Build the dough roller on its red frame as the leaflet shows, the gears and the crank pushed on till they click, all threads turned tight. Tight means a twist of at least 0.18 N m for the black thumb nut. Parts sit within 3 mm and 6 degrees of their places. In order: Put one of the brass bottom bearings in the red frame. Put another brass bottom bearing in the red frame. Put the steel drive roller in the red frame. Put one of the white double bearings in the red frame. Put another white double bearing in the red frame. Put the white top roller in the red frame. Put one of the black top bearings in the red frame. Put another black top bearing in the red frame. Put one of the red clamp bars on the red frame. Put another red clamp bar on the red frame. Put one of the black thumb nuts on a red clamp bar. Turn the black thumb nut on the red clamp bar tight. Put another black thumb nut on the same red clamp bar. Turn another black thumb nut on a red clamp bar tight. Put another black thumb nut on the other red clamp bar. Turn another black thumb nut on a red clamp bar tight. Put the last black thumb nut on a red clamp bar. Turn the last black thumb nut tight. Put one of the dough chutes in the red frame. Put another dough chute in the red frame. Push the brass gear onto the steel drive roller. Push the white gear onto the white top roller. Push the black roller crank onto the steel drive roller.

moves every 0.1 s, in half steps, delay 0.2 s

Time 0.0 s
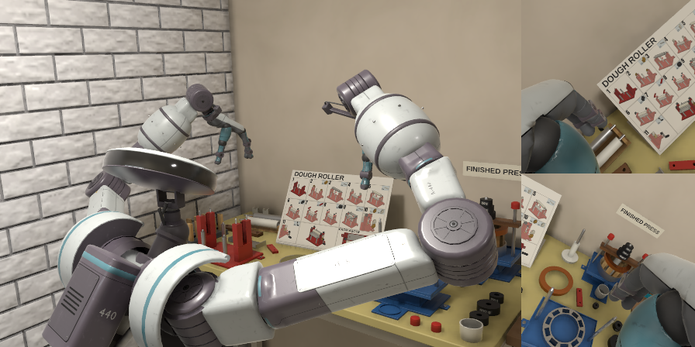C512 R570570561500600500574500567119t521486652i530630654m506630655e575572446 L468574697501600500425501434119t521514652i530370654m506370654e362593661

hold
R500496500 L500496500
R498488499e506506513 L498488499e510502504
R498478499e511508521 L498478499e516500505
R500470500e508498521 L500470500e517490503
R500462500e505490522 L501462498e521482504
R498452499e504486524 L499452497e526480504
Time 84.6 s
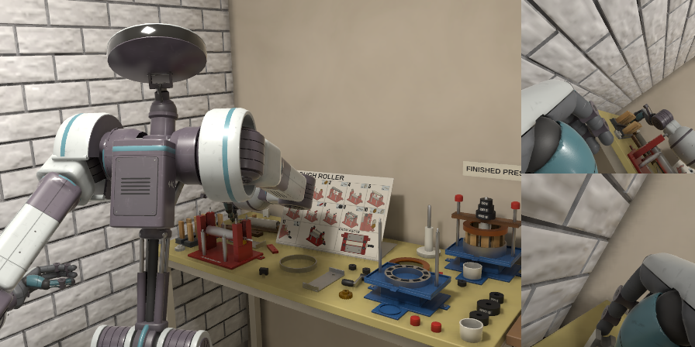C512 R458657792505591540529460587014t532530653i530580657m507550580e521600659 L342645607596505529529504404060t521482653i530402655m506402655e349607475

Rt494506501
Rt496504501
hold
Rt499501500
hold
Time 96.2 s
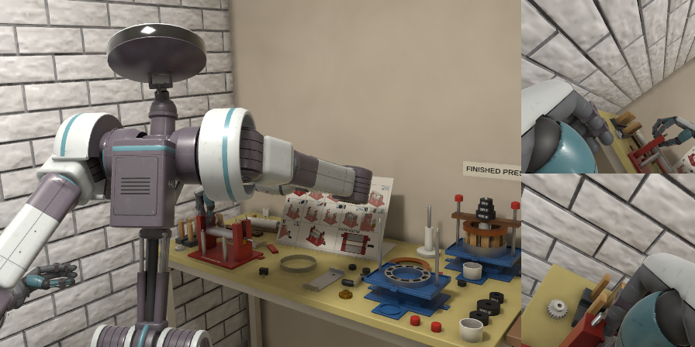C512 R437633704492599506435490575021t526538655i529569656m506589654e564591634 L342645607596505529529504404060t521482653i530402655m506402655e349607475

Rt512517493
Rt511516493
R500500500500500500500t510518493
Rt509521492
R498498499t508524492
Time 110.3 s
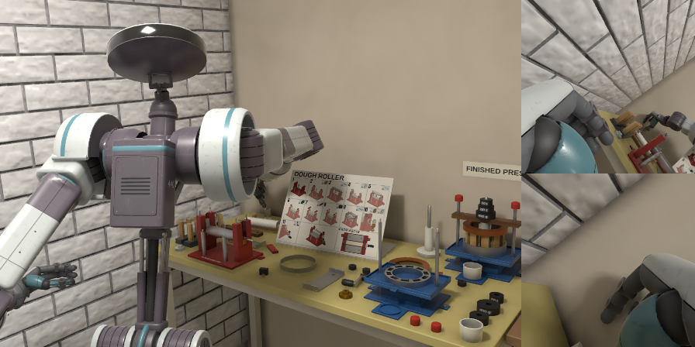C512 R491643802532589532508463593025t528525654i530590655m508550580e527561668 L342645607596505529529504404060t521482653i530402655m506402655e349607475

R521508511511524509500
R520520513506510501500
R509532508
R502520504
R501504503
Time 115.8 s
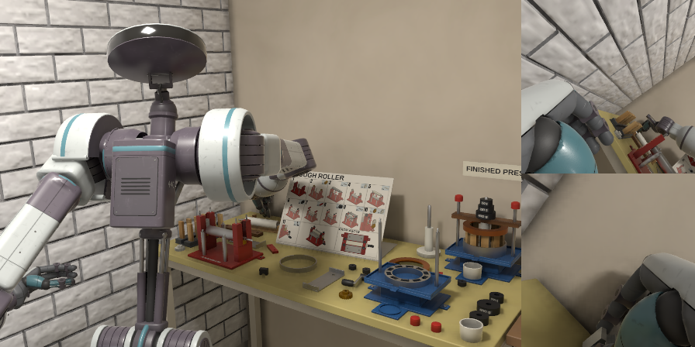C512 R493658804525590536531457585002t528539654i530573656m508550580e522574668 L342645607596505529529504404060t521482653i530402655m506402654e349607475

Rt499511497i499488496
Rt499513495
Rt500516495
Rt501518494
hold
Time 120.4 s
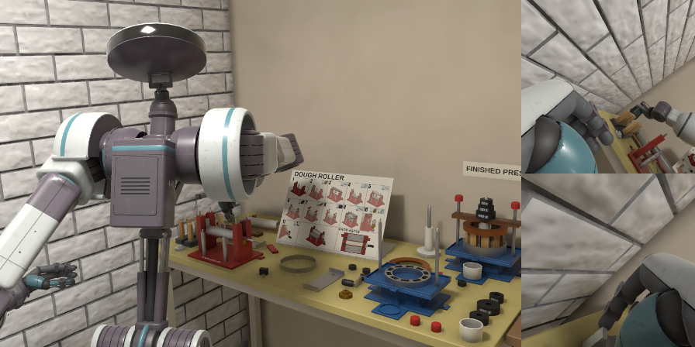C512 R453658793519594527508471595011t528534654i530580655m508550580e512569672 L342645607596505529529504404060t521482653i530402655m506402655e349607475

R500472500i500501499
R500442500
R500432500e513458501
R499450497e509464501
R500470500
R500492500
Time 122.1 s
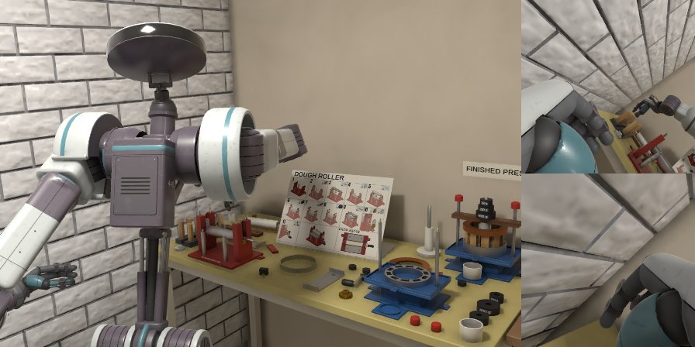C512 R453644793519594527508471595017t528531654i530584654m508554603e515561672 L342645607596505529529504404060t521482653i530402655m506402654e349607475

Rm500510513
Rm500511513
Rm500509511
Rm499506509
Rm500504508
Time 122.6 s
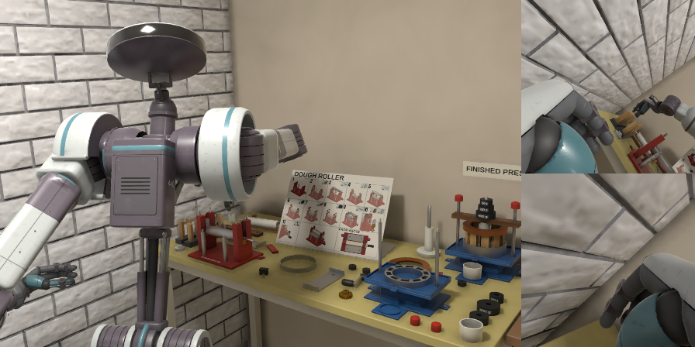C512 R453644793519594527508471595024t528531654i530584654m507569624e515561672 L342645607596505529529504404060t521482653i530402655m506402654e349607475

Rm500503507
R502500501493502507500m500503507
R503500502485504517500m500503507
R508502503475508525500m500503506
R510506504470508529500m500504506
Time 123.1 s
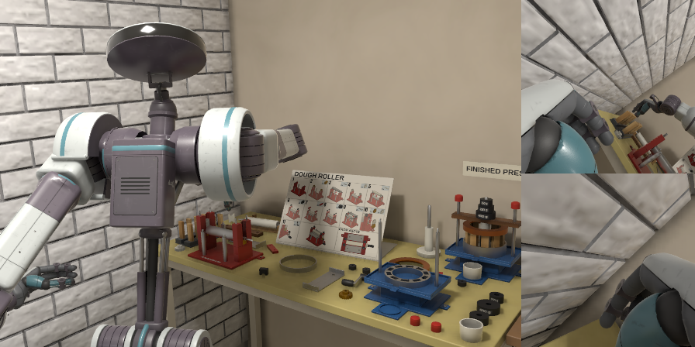C512 R453644793514597522511477597027t528531654i530584654m507574637e516561672 L342645607596505529529504404060t521482653i530402655m506402654e349607475

R506512501480504521500m500504506
R503520499m499504506
R501516498m499504506
Rm500505505
Rm500505505
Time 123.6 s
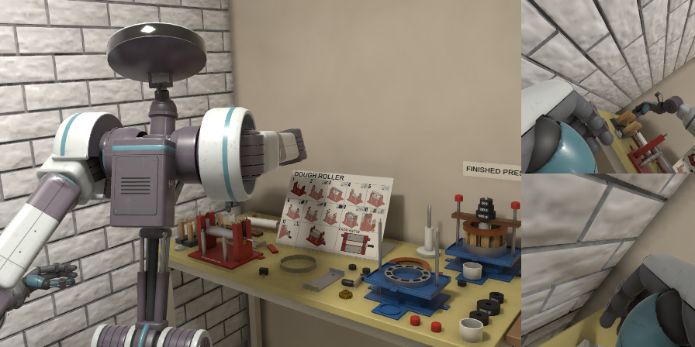C512 R454648792501600507517493598031t528531654i530584654m506581647e516565671 L342645607596505529529504404060t521482653i530402655m506402655e349607475

Rm500505505
R500502500m500504504
R500512500500502500500e496500502
R499526502e492508502
R499536502e490518501
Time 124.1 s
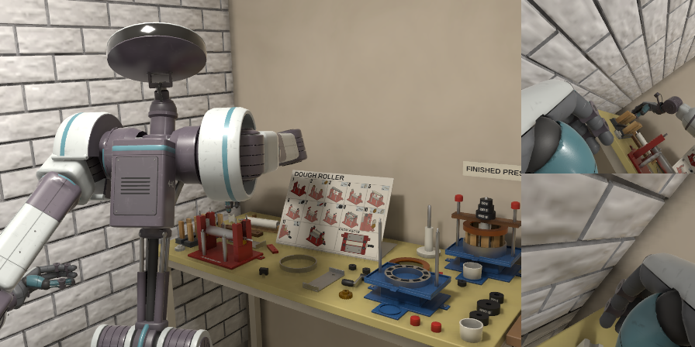C512 R454649792501600507517493598034t528531654i530584654m506588654e515565672 L342645607596505529529504404060t521482653i530402655m506402655e349607475

R500538500e491520499
R500530500
R500520500
hold
hold
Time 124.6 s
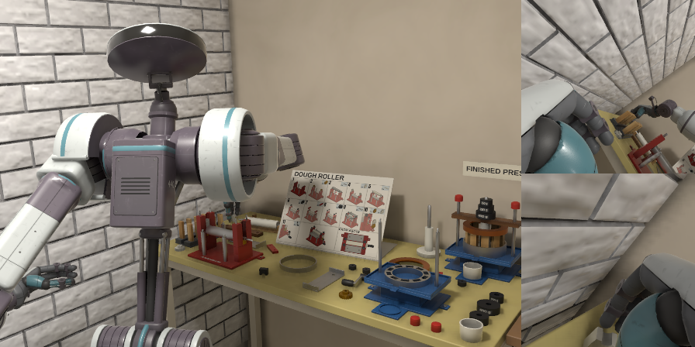C512 R454657792501600507518493598035t528531654i530584654m506588654e513569672 L342645607596505529529504404060t521482653i530402655m506402654e349607475

R500500500
hold
Rt500509500i500491500
Rt500511500i500489500
Ri500489500
Ri500491500
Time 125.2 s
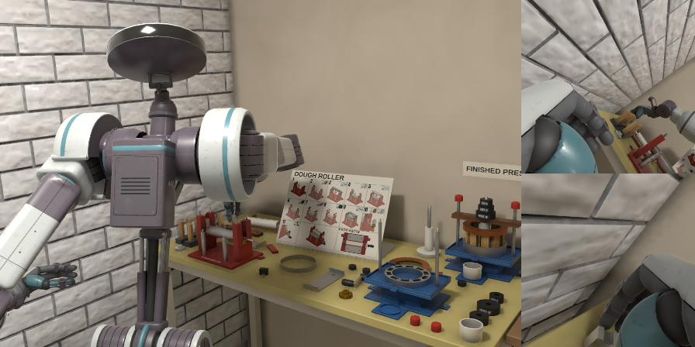C512 R454658792501600507518493598024t528538654i530577655m506588654e513569672 L342645607596505529529504404060t521482653i530402655m506402654e349607475

Rt499503500i500489499
Rt499505499i500489498
Rt498508498i500487497
Rt499512497i499485496
Rt499516495i499484494
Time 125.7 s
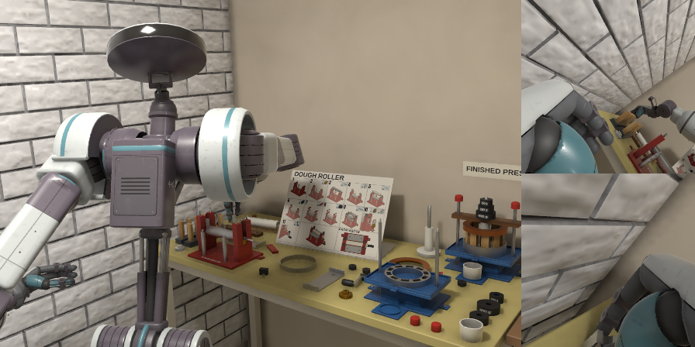C512 R454657792501600507518493598020t527538655i530570656m506588654e513569672 L342645607596505529529504404060t521482653i530402655m506402654e349607475

Rt501520493i499489495
hold
hold
R500502500
R500498500
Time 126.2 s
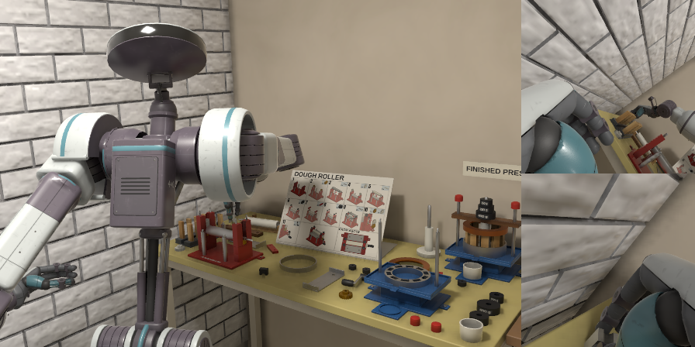C512 R454657792501600507518493598018t526542653i530572656m506588654e513569672 L342645607596505529529504404060t521482653i530402655m506402654e349607475

R500482500
R500456500
R500420500500496500500e522454499
R501392498502490501500e532438498
R501380494502488501500e539432494
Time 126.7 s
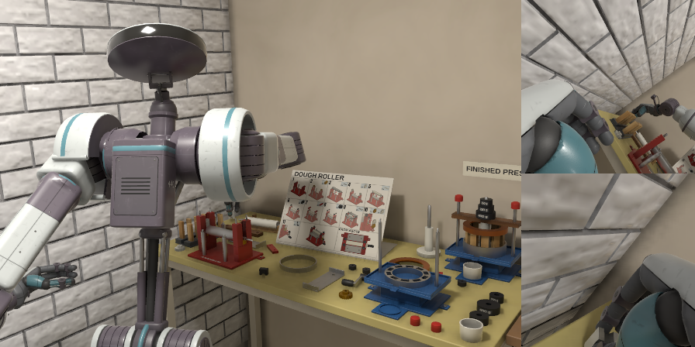C512 R454648792501600508516492598018t526542653i530573656m506588654e516564672 L342645607596505529529504404060t521482653i530402655m506402655e349607475

R503382483500486500500e544434490
R507392462500484500500e560438479
R510402438500482500500e578440466
R515422415499480502500e587450458
R516440399501480503500e595462449
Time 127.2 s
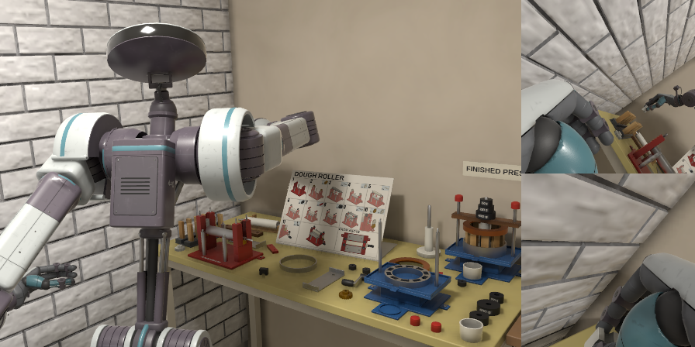C512 R455618784500600510503490599018t526542653i530573656m506588654e531546667 L342645607596505529529504404060t521482653i530402655m506402655e349607475

R517454388502478501500e594468443
R519470382499478502500e593478438
R519478382499478502500e588486434
R520488381499478502500e583492431
R520490381499476502500e578492428
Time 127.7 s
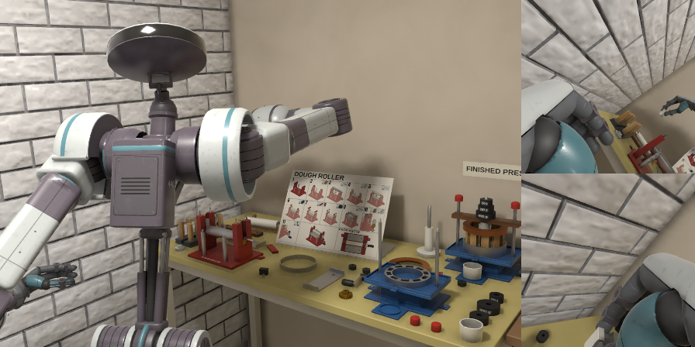C512 R460606755497599512483488598018t526542653i530573656m506588654e556539651 L342645607596505529529504404060t521482653i530402655m506402654e349607475

R519498378499476502500e574498426
R519502378499478502500e571502424
R519504378499478502500e565502422
R518504380499478502500e561502420
R518502380499480502500e555504419
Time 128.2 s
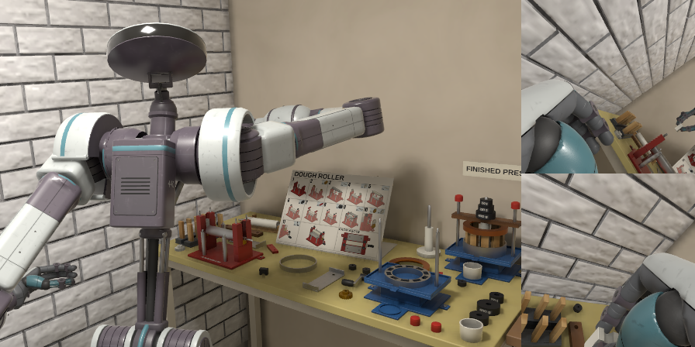C512 R465604722494599513463485592018t526542653i530573656m506588654e576538630 L342645607596505529529504404060t521482653i530402655m506402654e349607475

R519504378497482501500e552506417
R519504378499482502500e548506412
R518514380499482502500
R518522384497484501500
R515544403497488501500
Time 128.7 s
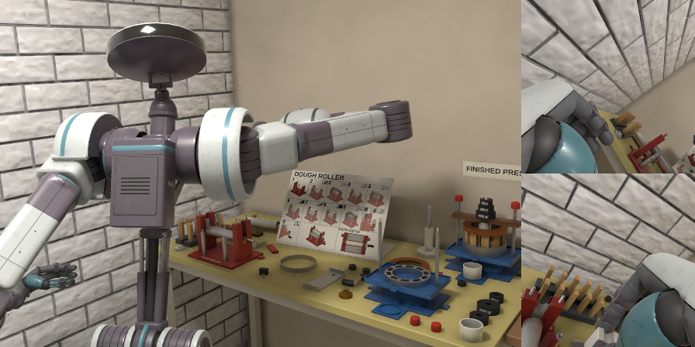C512 R470605689491599514448484584018t526542653i530573656m506588654e590541606 L342645607596505529529504404060t521482653i530402655m506402654e349607475

R511562429499492502500
R505560461497494501500e509528475
R502542485e500512496
R501520498e499504502
R500508500e499502502
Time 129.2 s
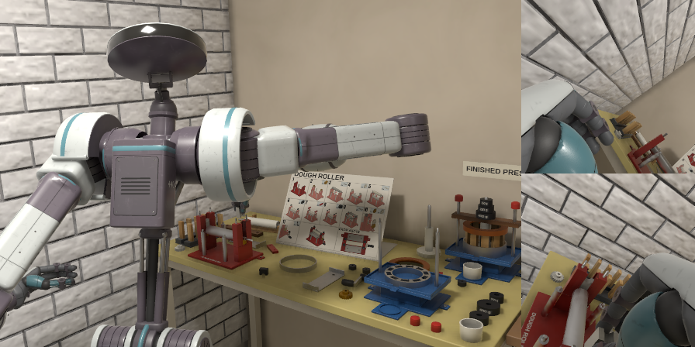C512 R472617673490599512442484580018t526542653i530573656m506588654e595548594 L343645607596505529529504404060t521482653i530402655m506402655e349607475

Re499500502
hold
hold
R499504497508500498500
R500508496515500498500
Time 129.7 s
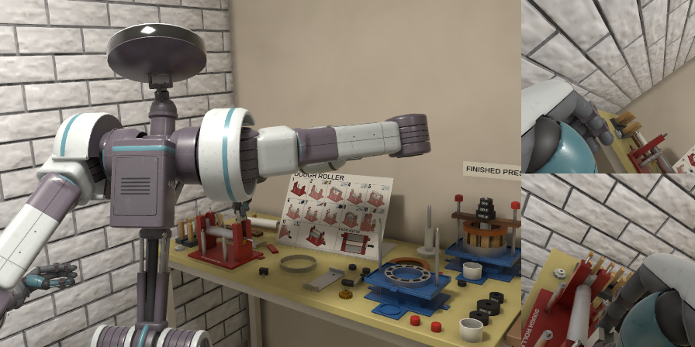C512 R472618673489599512442484580018t526542653i530573656m506588654e595548594 L342645607596505529529504404060t521482653i530402655m506402654e349607475

R500508496
R501504498504500500500
R498504499
hold
R498504499
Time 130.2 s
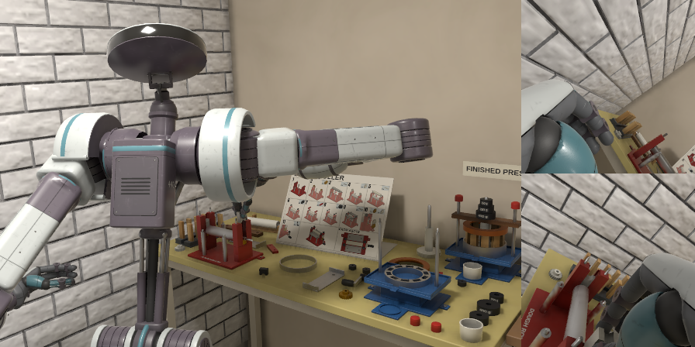C512 R472620672490598519442479579018t526542653i530573656m506588654e596552592 L342645607596505529529504404060t521482653i530402655m506402655e349607475

hold
R501504498496502502500
R502506501495502504500
R503510502494500506500
R505512503491500506500
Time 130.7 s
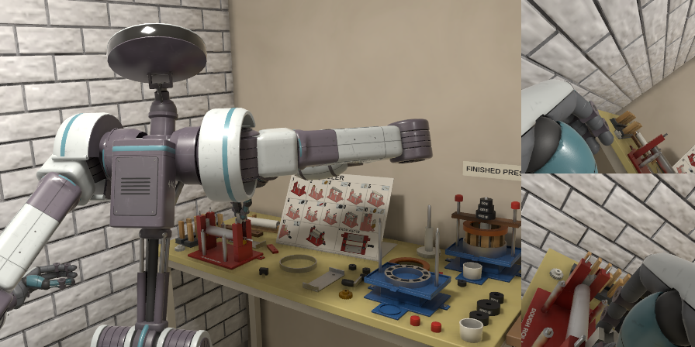C512 R472621672489598517443479580018t526542653i530573656m506588654e596552592 L342645607596505529529504404060t521482653i530402655m506402654e349607475

R502508504494500506500
hold
R500500500499500502500
hold
hold
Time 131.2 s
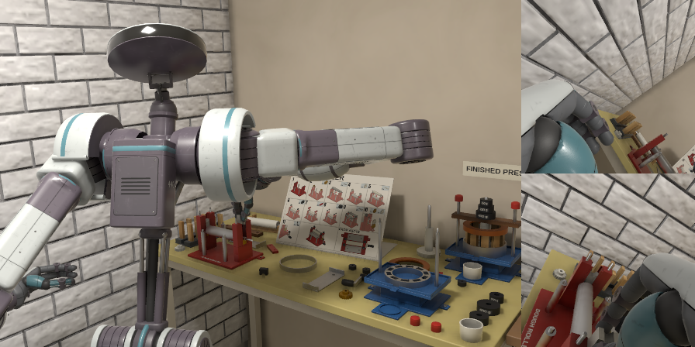C512 R473623672485598513444481580018t526542653i530573656m506588654e596552592 L342645607596505529529504404060t521482653i530402655m506402654e349607475

R500510500
R500522500
R500536500
R500542500e496518507
R498542499t505499501e497514508
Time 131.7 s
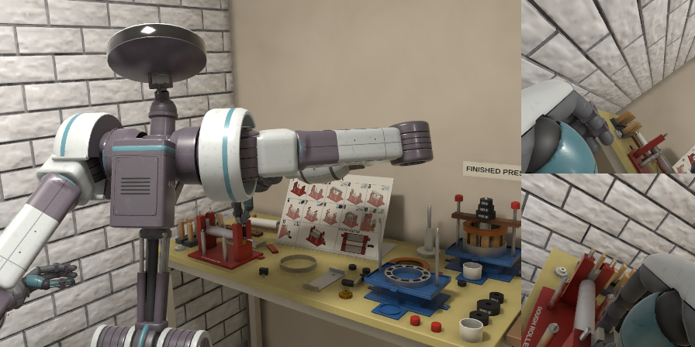C512 R473627673485598513444481580017t524543653i530573656m506588654e596554592 L342645607596505529529504404060t521482653i530402655m506402654e349607475

R498532499t509498502
R498520499t512498503
Rt514502501i499489496
Rt514509499i499492497
Rt509517495i499493497
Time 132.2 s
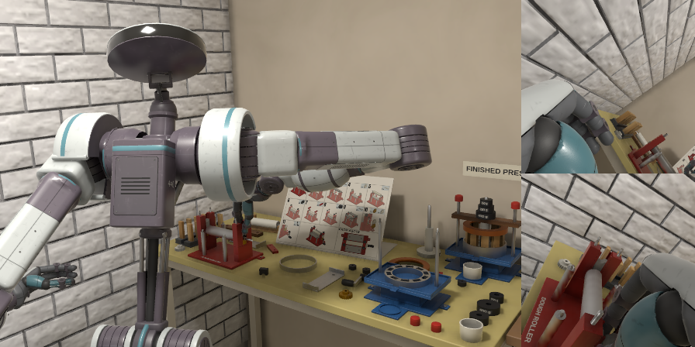C512 R473633673485598513443481580025t530534656i530571656m506588654e595557593 L342645607596505529529504404060t521482653i530402655m506402655e349607475

Rt502518494i500493497
R499500497500500500500t495515494
Rt490515494i500493498
Rt489518492i499493498
R500500500500500500500t497509498i499496499
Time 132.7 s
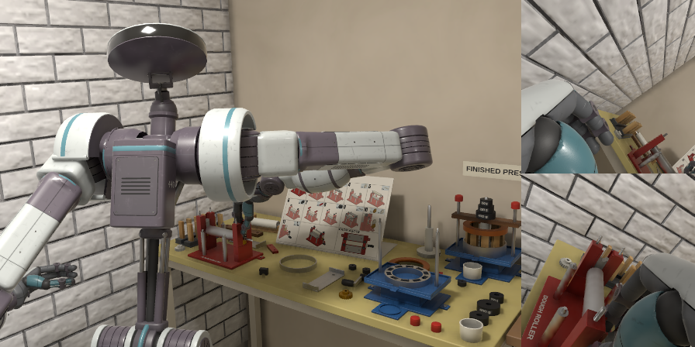C512 R473634672485598513443481580022t528539654i530574656m506588654e596557593 L342645607596505529529504404060t521482653i530402655m506402654e349607475

Rt505497502i500499500
Rt506494503i501500500
Rt506495502m500501500
Rt506496501i500501500m500502500
Rt505497500m500503500
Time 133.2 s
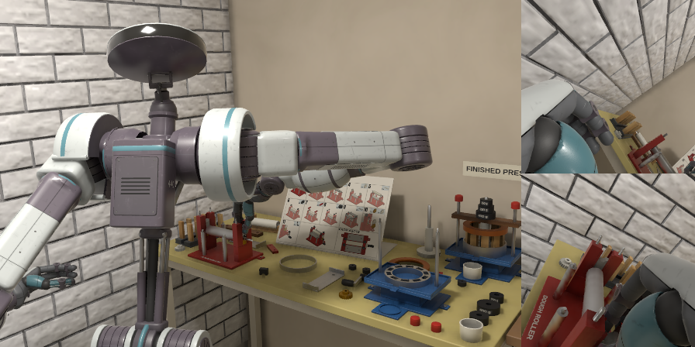C512 R473634672485598513443481580023t526538655i531576656m506588654e596557593 L342645607596505529529504404060t521482653i530402655m506402654e349607475

Rt504495499i499506500m500505500
Rt498490499i500508498m501508500
Rt494490499i501511499m502510500
Rt492490499i502509499m502511500
Rt494491500i503512500m502511500
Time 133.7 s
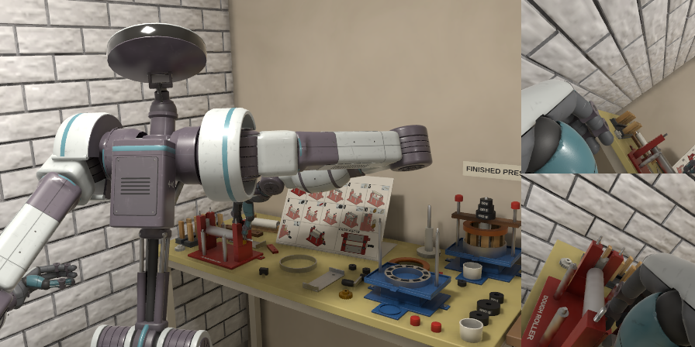C512 R473634672485598513443481580042t528528654i530584655m507598654e596557593 L342645607596505529529504404060t521482653i530402655m506402654e349607475

Rt496490500i502513500m501511500
Rt498489500i501514500m501511500
Rt499489500i501512500m500511500
Rt500489500i500511500m500511500
Rt500489500i500511500m500511500
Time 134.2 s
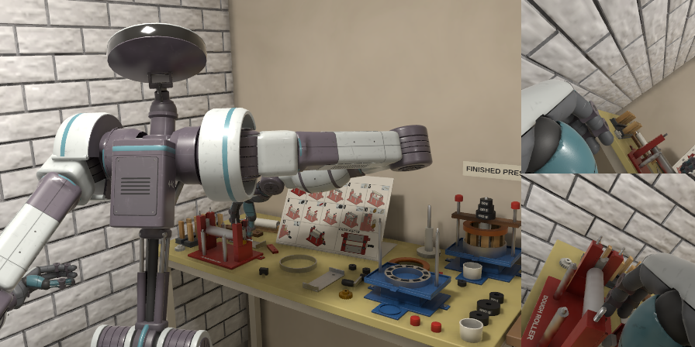C512 R473634672485598513443481580077t522513654i533604655m509616654e596557593 L342645607596505529529504404060t521482653i530402655m506402654e349607475

Rt500489500i500511500m500511500
Rt500489500i500510500
Rt500490500i500510500
Rt500492499i500510499
Rt500492498i500508499
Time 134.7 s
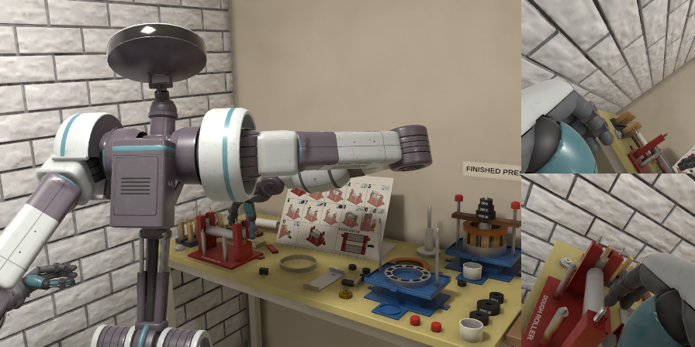C512 R473634672485598513443481580111t522495654i534622655m509630655e596557593 L342645607596505529529504404060t521482653i530402655m506402654e349607475

hold
Rt500496499
hold
hold
R500498500t500505501i501500500
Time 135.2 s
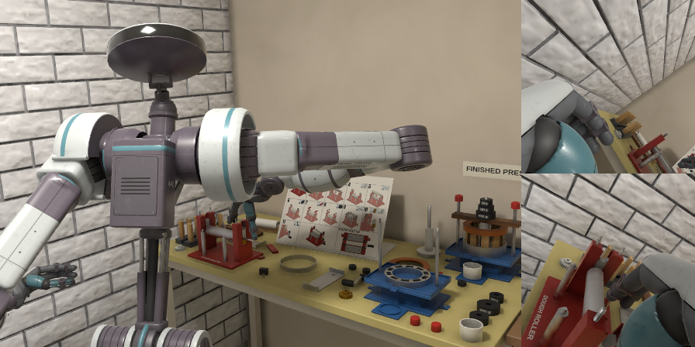C512 R473634672485598513443481580119t521486652i534628654m509630655e596557593 L342645607596505529529504404060t521482653i530402655m506402654e349607475

R500480500t500508501i500497500m500496500
R500458500t500510501i500493500m500493500
R500426504t500510500i500492499m500490500
R500404512500502500500t500510500i500493499m500490500e501448498
R505410545498512499500t500511500i500494499m500489500
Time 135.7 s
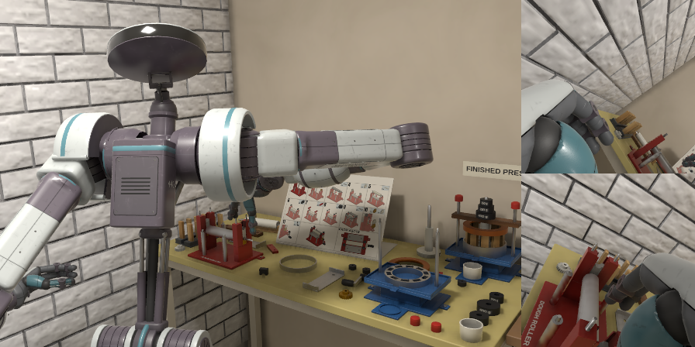C512 R473625673485598513443481580103t522498653i533619655m509623655e596553592 L342645607596505529529504404060t521482653i530402655m506402654e349607475

R510434582497520498500t500511500i500492500m500489500
R513462604495526497500t500511500i500490500m500489500
R516482615496532495500t500511500i500490500m500490500e471480576
R516494618496536495500t500510500i500489500m500490500e462484585
R516496615498538496500t500509500i500489500m500489500e458490582
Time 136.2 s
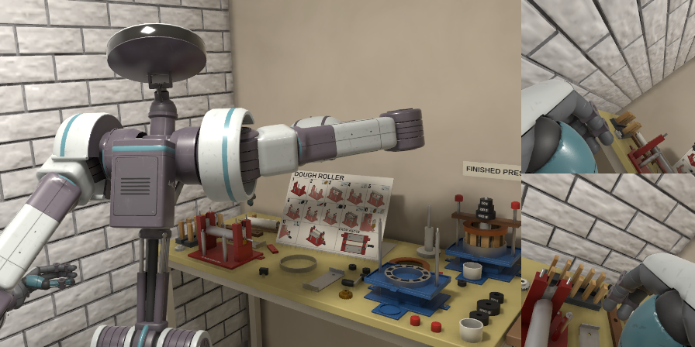C512 R476609694490599512460485590071t522514653i533606655m509606655e591544605 L342645607596505529529504404060t521482653i530402655m506402655e349607475

R516500615498540496500t500507500i500489500m500489500e456494583
R517504617496542495500t500502500i500498500m500498500e449494586
R516508618495542497500t501518497i499491499m500492498e443496585
R516510618495542497500t500499500i500498500m500497500e437498583
R516520615495544497500t500501500i500497500m500498500e431506584
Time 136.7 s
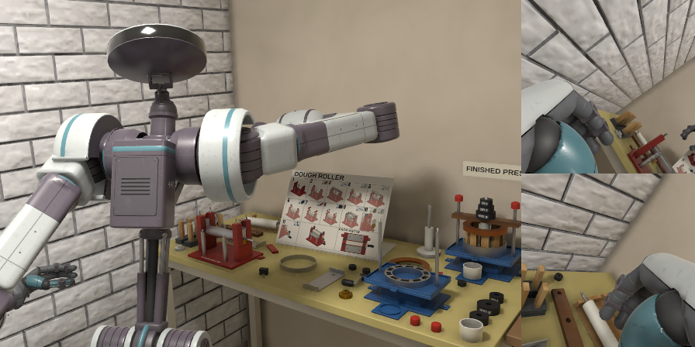C512 R481609726496600509495491599046t522527653i533593655m509594654e578541628 L342645607596505529529504404060t521482653i530402655m506402654e349607475

R516534611495542497500t499493501i501502500e432514580
R517550605497540498500e430524574
R515564597497538498500e429532569
R513584578497536498500e433544559
R509600557498532499500e440554548
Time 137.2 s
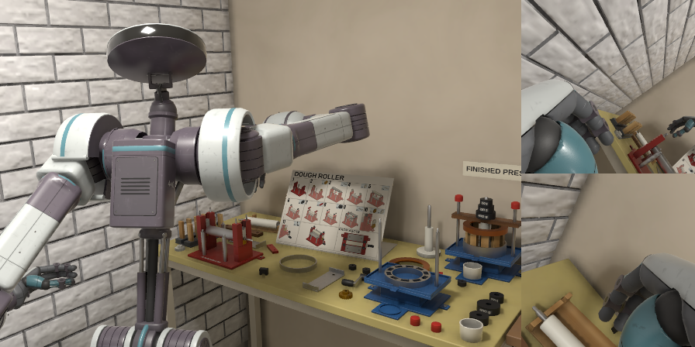C512 R485619755499600502532498595046t521525653i534591654m509591654e560545648 L342645607596505529529504404060t521482653i530402655m506402654e349607475

R507606535498526499500e453556534
R505600515498520499500e465552523
R503578502e479540511
R501546498503504499500
R501522498
